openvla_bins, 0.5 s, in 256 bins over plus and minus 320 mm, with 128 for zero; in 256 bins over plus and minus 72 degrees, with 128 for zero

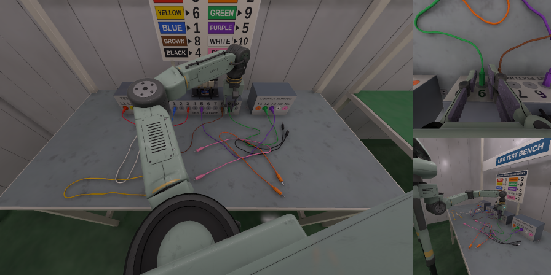R 116 -146 702, 0 64 77, -100 0 0, 23. Base. Head -18 52. Camera 527, 0 -62 -79

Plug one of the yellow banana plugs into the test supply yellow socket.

129 132 111 131 126 126 77 128 128 128 128 128
